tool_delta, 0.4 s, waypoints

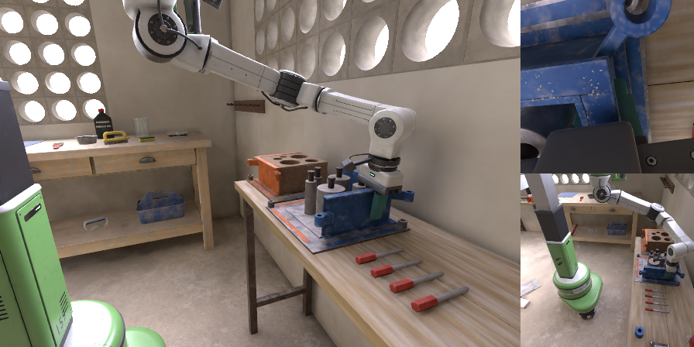R 281 283 618, -4 99 12, 33 13 -93, 15. Base. Camera 335, -1 27 96, 100 3 0

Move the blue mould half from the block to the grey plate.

R500501507503500500485 B500499500
